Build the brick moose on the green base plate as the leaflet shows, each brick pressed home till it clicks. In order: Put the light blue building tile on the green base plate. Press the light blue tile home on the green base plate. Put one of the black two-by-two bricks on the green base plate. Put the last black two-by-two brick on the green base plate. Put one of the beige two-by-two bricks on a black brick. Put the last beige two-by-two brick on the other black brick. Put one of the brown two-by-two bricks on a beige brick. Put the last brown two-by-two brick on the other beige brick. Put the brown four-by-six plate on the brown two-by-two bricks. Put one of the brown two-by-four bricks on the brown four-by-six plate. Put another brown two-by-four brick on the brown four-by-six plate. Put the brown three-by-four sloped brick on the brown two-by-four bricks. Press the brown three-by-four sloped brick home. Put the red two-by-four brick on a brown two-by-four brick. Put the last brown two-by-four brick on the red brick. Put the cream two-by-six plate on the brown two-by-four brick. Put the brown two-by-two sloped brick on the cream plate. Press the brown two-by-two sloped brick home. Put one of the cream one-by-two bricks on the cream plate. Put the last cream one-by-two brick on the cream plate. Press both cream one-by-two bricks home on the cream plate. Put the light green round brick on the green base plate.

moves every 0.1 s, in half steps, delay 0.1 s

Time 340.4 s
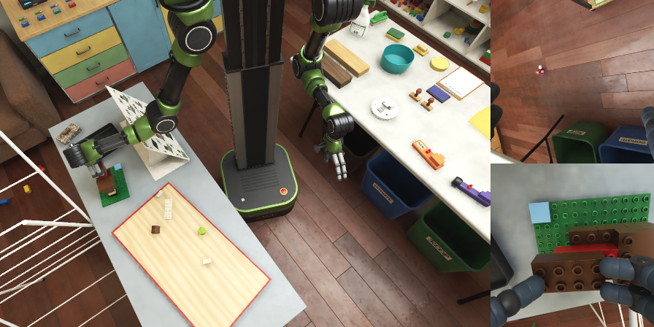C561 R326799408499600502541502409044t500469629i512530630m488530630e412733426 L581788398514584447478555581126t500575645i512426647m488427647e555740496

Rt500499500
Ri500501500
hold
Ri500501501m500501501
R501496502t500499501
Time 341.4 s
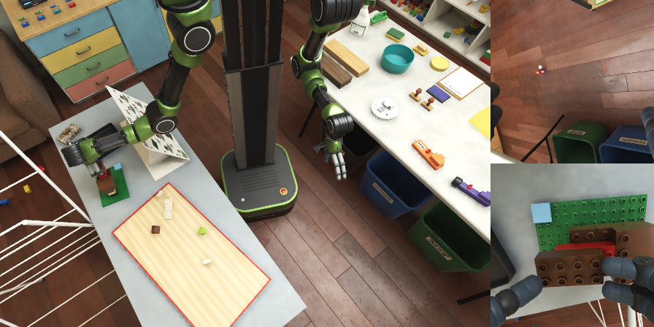C561 R326796408499600502542502409048t500467630i512532631m488532631e412733427 L580788398514584447479555581126t500575645i512426647m488427647e555740496

R585458460500470500500
R617470443500454500500
R639488433500440500500
R649502428500432500500
R651514427500428500500
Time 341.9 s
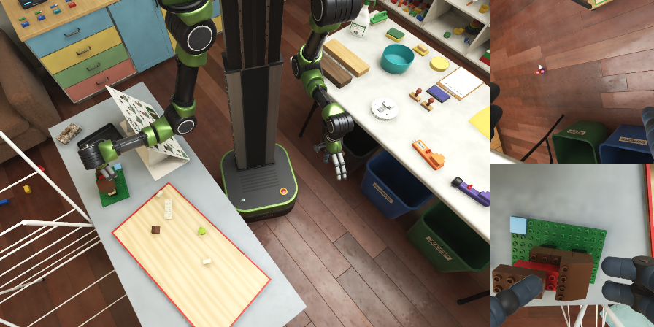C561 R346789397498600502565503424048t500467630i512532631m488532631e428740429 L580788398514584447479555581126t500575645i512426647m488427647e555740496

R649522428499426498500
R648532428499426498500
R646540429499428498500
R642554431499432498500
R639566433499434498500
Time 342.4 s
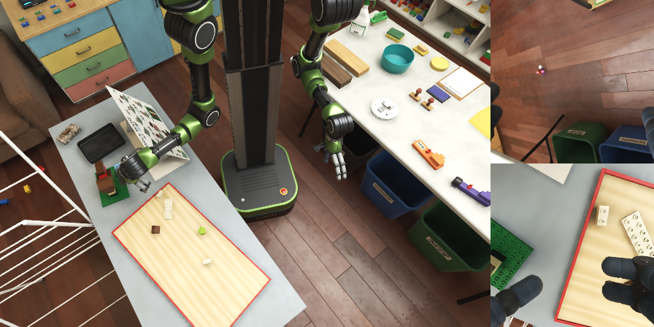C561 R378795382497600501595503468048t500467630i512532631m488532631e449745440 L580788398514584447479555581126t500575645i512426647m488427647e555740496

R624580439497444499500
R604590449497456499500
R575590462497472499500
R545582478
R522560491
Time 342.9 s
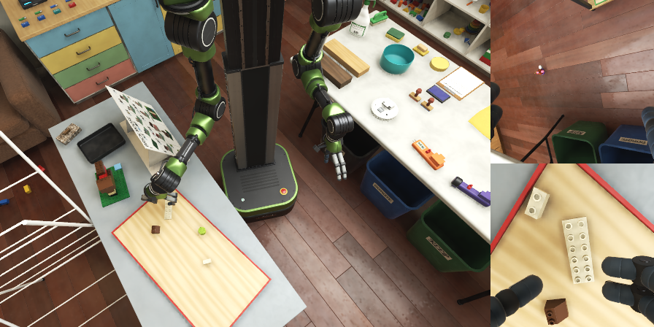C561 R400812370497600501600503502048t500467630i512532631m488532631e455745448 L581788398514584447479555581126t500575645i512426647m488427647e555740496

R510534497
hold
R501502502499500498500
hold
hold
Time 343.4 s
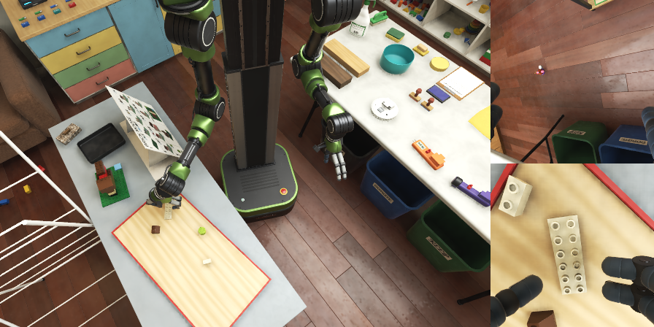C561 R402818369498600500600502503048t500467630i512532631m488532631e455745447 L581788398514584447479555581126t500575645i512426647m488427647e555740496

R498518501500494500500t500504500i500496500m500496500
R496536502500488500500t500508500i500493500m500493500
R496546502t500506498i500496499m500496499
R498538501t500503500i500497500m500497500
R498526501t500504500i500495500m500495500
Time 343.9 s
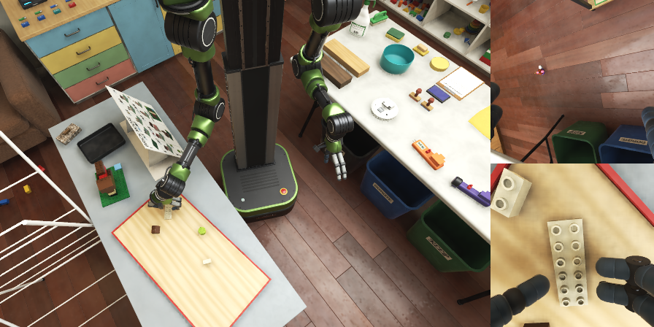C561 R402824369498600500600502508037t500473629i512527631m488527630e455745447 L581788398514584447479555581126t500575645i512426647m488427647e555740496

R501516502
R501510502t500504498i500497499m500497499
R501504502t500513493i500491496m500491496
Rt500504499i500497499m500497499
Rt500508497i500493498m500493498
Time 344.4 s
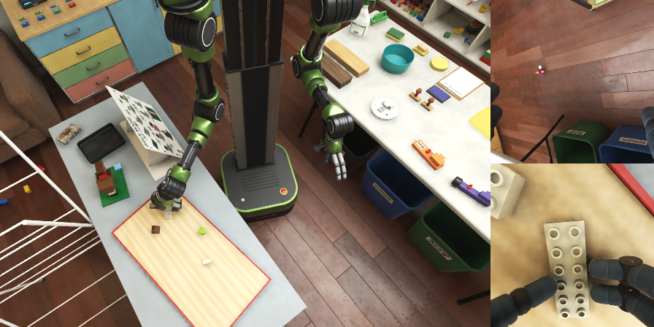C561 R402827369498600500600502508020t500482626i512520629m488520629e454745446 L581788398514584447479555581126t500575645i512426647m488427647e555740496

Rt500494504i500503502m500503502
Rt500494503
hold
hold
R499498503
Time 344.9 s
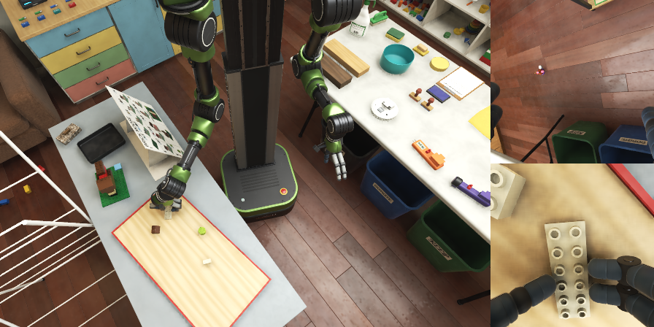C561 R402827369498600500600502508027t500477629i512521630m488521630e454745446 L581788398514584447479555581126t500575645i512426647m488427647e555740496

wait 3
Rt500504500i500496500m500496500
Rt500505500i500495500
Rm500495500
Rt500505500i500495500m500495500
Rt500505500i500495500m500495500
Ri500495500m500495500
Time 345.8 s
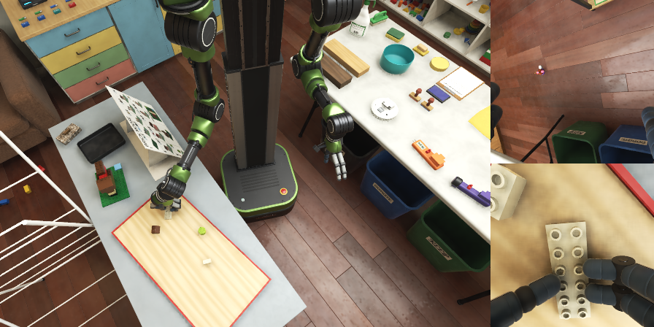C561 R401827370498600500600502508017t500482629i512517630m488516630e454745446 L581788398514584447479555581126t500575645i512426647m488427647e555740496

Rt500501500i500499500m500499500
Rt500508495i500494497m500494497
Rt500516488i500488493m500489493
Rt500521483i500484490m500485490
Rt500518487i500487492m500487492
Rt500515490i500489494m500489494
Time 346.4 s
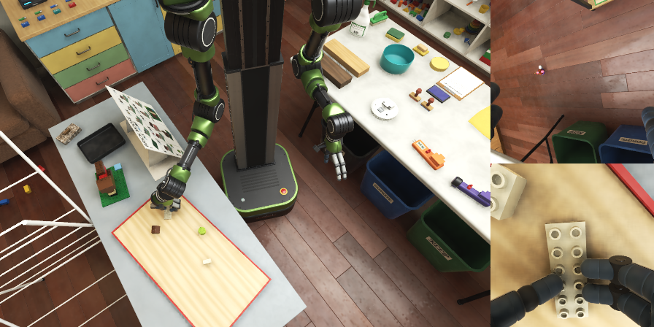C561 R401827369498600500600502508014t500484630i512515631m488515631e454745446 L581788398514584447479555581126t500575645i512426647m488427647e555740496

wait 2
R501488502
R499472503
R489438506
R476408510500504500500
R450386524500518500500
R421380539500532500500t500516489i500488493m500488493
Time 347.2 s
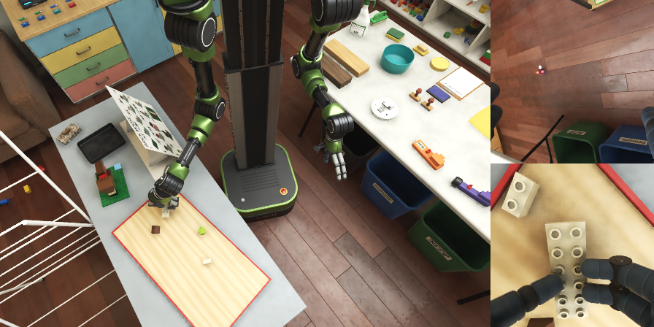C561 R401821370498600500600502508014t500484630i512515631m488515631e455745448 L581788398514584447479555581126t500575645i512426647m488427647e555740496

R396388551500548500500t500518487i500486492m500487492
R377402558500560500500t500520485i500485490m500485491
R365420565502570499500i500484490
R358432569503574501500
R352446572503578501500
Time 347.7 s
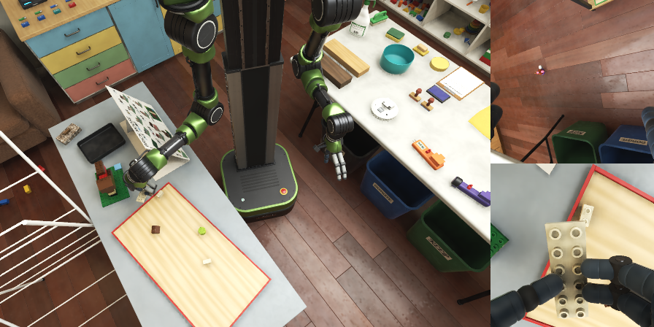C561 R382798379498600499598502479014t500484629i512515631m488515631e451745442 L581788398514584447479555581126t500575645i512426647m488427647e555740496

R351456572503580501500
R346466573501582502500
R346476573503580501500
R356490570501574502500
R373502563503562501500
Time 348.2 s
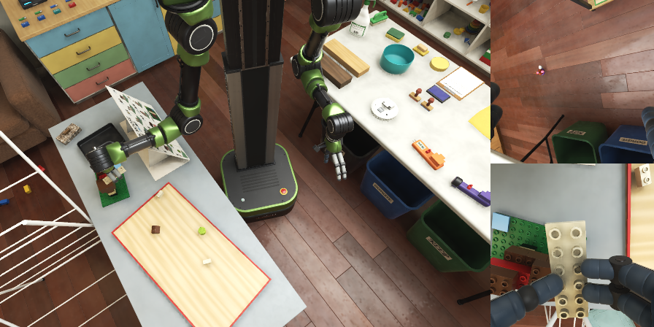C561 R347788395499600501567501425014t500484630i512515631m488515631e431740430 L580788398514584447479555581126t500575645i512426647m488427647e555740496

R404516549501542502500
R436524534501524502500
R469524519
R489520508
R499514503t500517487i500486492m500487492
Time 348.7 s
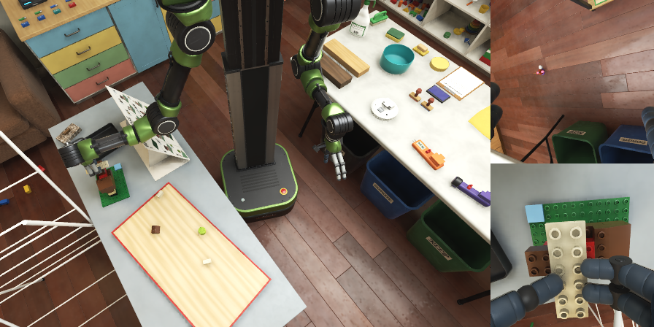C561 R328791404500600502541502409014t500484630i512515631m488515631e413733425 L580788398514584447479555581126t500575645i512426647m488427647e554740496

R501512502t500515490i500488494m500489494
R501508502i500488493
R501506502
hold
hold
